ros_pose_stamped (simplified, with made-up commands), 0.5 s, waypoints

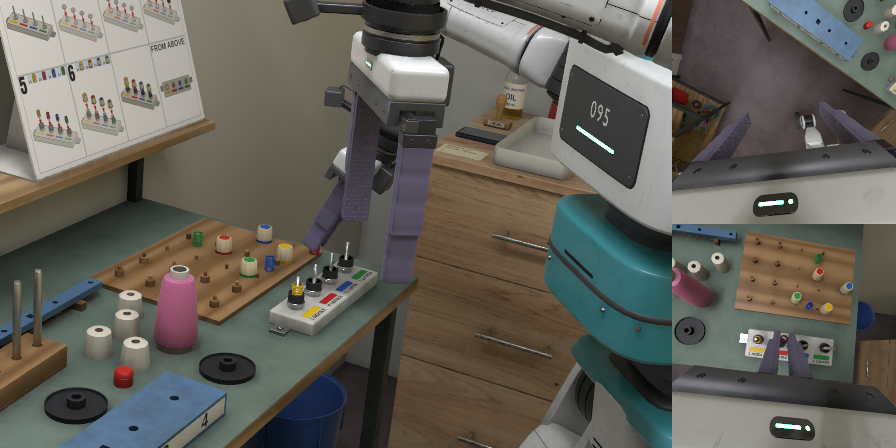R 401 -271 109, 33 -28 -90, -64 -77 0, 14. L 496 290 342, 0 0 -100, 0 -100 0, 128. Camera 775 1157 696, -25 -90 -36, -97 23 11
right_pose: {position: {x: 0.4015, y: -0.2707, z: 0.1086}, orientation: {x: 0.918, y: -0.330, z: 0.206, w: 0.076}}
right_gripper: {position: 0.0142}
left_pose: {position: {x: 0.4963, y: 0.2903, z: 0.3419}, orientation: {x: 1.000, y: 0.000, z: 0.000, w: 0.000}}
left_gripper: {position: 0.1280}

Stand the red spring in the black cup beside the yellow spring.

right_pose: {position: {x: 0.3980, y: -0.2650, z: 0.1030}, orientation: {x: 0.920, y: -0.325, z: 0.205, w: 0.071}}
right_gripper: {position: 0.0004}
left_pose: {position: {x: 0.4964, y: 0.2901, z: 0.3419}, orientation: {x: 1.000, y: 0.000, z: 0.000, w: 0.000}}
